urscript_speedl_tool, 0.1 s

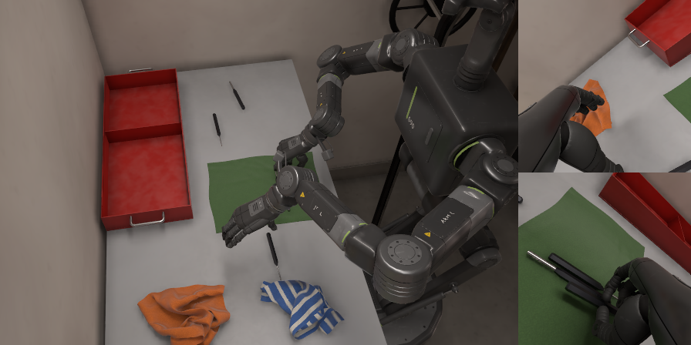R 94 1204 948, 0 100 0, -99 0 -12, 1, tips 18 34 106, 19 56 108, 7 44 65, -10 42 57, -22 41 52. L -19 1070 655, 0 100 0, 98 0 19, 96, tips 15 12 123, 21 -106 124, 4 -106 125, -13 -107 122, -28 -104 102. Base. Camera 1234, 0 79 62, 100 0 0

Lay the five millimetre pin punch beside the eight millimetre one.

speedl(in_tool([0.119, 0.020, 0.023, 0.02, 0.00, -0.10]), a=5) # right
rq_move(255) # right
set_thumb([0.000, 0.000, 0.000]) # right
set_index([0.000, 0.000, 0.000]) # right
set_middle([0.000, 0.000, 0.000]) # right
set_ring([0.000, 0.000, 0.000]) # right
set_little([0.000, 0.000, 0.000]) # right
speedl(in_tool([0.000, 0.000, 0.000, 0.00, 0.00, 0.00]), a=5) # left
rq_move(0) # left
set_thumb([0.000, 0.000, 0.000]) # left
set_index([0.000, 0.000, 0.000]) # left
set_middle([0.000, 0.000, 0.000]) # left
set_ring([0.000, 0.000, 0.000]) # left
set_little([0.000, 0.000, 0.000]) # left
set_base([0.000, 0.000, 0.00])
